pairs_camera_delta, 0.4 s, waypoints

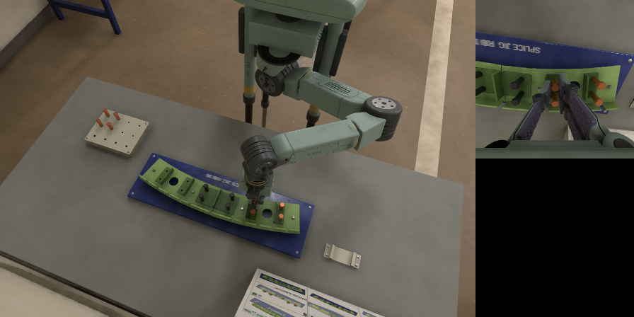R 50 118 953, 1 51 86, 97 19 -13, 12. Base. Camera 1823, -3 -50 -87

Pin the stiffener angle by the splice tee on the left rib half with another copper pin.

position x=+0 y=+0 z=-1 rotation rx=+0.1 ry=+0.1 rz=+0.0 grip=+12 | base forward=+0 left=+0 turn_left=+0.0
